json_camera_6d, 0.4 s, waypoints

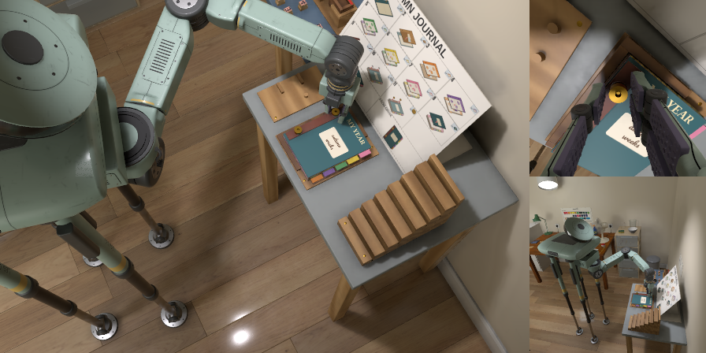R 180 -168 1528, 4 36 93, 91 38 -18, 27. Base. Camera 2198, -3 -37 -93
{"arm": {"position": [0.180, -0.168, 1.528], "rotation": [0.420, -0.850, 0.317, 0.907, 0.380, -0.183], "gripper": 0.027}, "base": [0.000, 0.000, 0.000]}

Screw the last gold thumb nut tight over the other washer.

{"arm": {"position": [0.180, -0.167, 1.528], "rotation": [-0.298, -0.884, 0.361, 0.954, -0.289, 0.079], "gripper": 0.000}, "base": [0.000, 0.000, 0.000]}
